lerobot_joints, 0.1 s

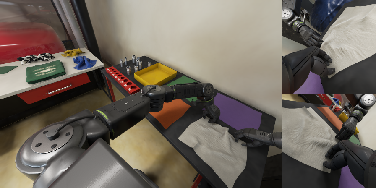R joints 88 54 -107 80 128 -51 -67, 550 -251 13, 0 1 -100, 26 97 1, 14, tips 12 27 105, 18 52 105, 3 55 106, -10 53 102, -23 55 92. L joints 76 -2 -82 37 110 -64 -78, 596 -91 14, 13 -5 -99, 26 97 -1, 16, tips 13 -26 105, 18 -56 106, 3 -52 105, -11 -53 102, -23 -55 92. Torso joints 586. Base. Head 36 44. Camera 119 48 510, 58 43 -69, 59 -81 0
{"right_j1.pos": 88.0, "right_j2.pos": 54.1, "right_j3.pos": -106.7, "right_j4.pos": 79.9, "right_j5.pos": 128.5, "right_j6.pos": -51.1, "right_j7.pos": -67.3, "right_grip.pos": 17, "right_thumb_x.pos": 12.5, "right_thumb_y.pos": 27.2, "right_thumb_z.pos": 104.5, "right_index_x.pos": 17.8, "right_index_y.pos": 52.4, "right_index_z.pos": 105.0, "right_middle_x.pos": 3.2, "right_middle_y.pos": 55.3, "right_middle_z.pos": 105.9, "right_ring_x.pos": -10.5, "right_ring_y.pos": 53.1, "right_ring_z.pos": 102.1, "right_little_x.pos": -23.2, "right_little_y.pos": 54.9, "right_little_z.pos": 91.6, "left_j1.pos": 76.3, "left_j2.pos": -2.2, "left_j3.pos": -82.0, "left_j4.pos": 37.4, "left_j5.pos": 109.5, "left_j6.pos": -64.5, "left_j7.pos": -78.1, "left_grip.pos": 20, "left_thumb_x.pos": 12.8, "left_thumb_y.pos": -25.9, "left_thumb_z.pos": 104.6, "left_index_x.pos": 17.6, "left_index_y.pos": -56.3, "left_index_z.pos": 105.8, "left_middle_x.pos": 3.0, "left_middle_y.pos": -52.3, "left_middle_z.pos": 105.4, "left_ring_x.pos": -10.7, "left_ring_y.pos": -52.8, "left_ring_z.pos": 102.3, "left_little_x.pos": -23.4, "left_little_y.pos": -54.9, "left_little_z.pos": 91.7, "t1.pos": 585.7, "forward.pos": 0.0, "left.pos": 0.0, "turn_left.pos": 0.0, "pan.pos": 36.2, "tilt.pos": 43.6}

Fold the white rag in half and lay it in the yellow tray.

{"right_j1.pos": 87.7, "right_j2.pos": 54.8, "right_j3.pos": -106.6, "right_j4.pos": 79.6, "right_j5.pos": 128.5, "right_j6.pos": -51.8, "right_j7.pos": -68.1, "right_grip.pos": 18, "right_thumb_x.pos": 12.5, "right_thumb_y.pos": 24.4, "right_thumb_z.pos": 105.1, "right_index_x.pos": 17.3, "right_index_y.pos": 52.0, "right_index_z.pos": 105.6, "right_middle_x.pos": 3.2, "right_middle_y.pos": 49.3, "right_middle_z.pos": 104.9, "right_ring_x.pos": -10.5, "right_ring_y.pos": 53.7, "right_ring_z.pos": 102.2, "right_little_x.pos": -23.1, "right_little_y.pos": 55.4, "right_little_z.pos": 91.6, "left_j1.pos": 76.1, "left_j2.pos": -1.7, "left_j3.pos": -81.9, "left_j4.pos": 37.0, "left_j5.pos": 109.5, "left_j6.pos": -64.9, "left_j7.pos": -78.8, "left_grip.pos": 16, "left_thumb_x.pos": 12.7, "left_thumb_y.pos": -25.7, "left_thumb_z.pos": 104.9, "left_index_x.pos": 17.6, "left_index_y.pos": -48.7, "left_index_z.pos": 104.4, "left_middle_x.pos": 3.7, "left_middle_y.pos": -51.9, "left_middle_z.pos": 105.2, "left_ring_x.pos": -10.7, "left_ring_y.pos": -53.6, "left_ring_z.pos": 102.3, "left_little_x.pos": -23.4, "left_little_y.pos": -54.7, "left_little_z.pos": 91.7, "t1.pos": 585.4, "forward.pos": 0.0, "left.pos": 0.0, "turn_left.pos": 0.0, "pan.pos": 36.2, "tilt.pos": 43.6}
